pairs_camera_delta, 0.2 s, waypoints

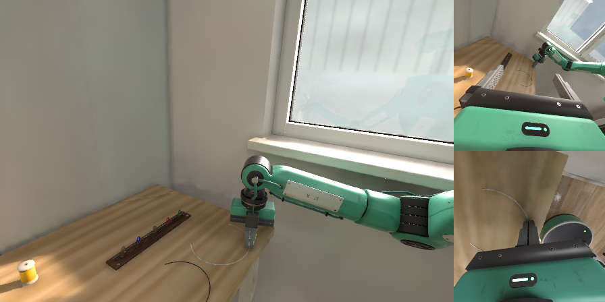R 62 251 626, -5 95 30, 99 9 -11, 1. L -319 99 206, 52 -8 85, 84 -15 -52, 110. Camera 435, 5 -95 -30

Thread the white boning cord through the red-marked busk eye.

R: position x=-1 y=+1 z=+0 rotation rx=+0.1 ry=+0.0 rz=+0.1 grip=-1 | L: position x=+0 y=+0 z=+0
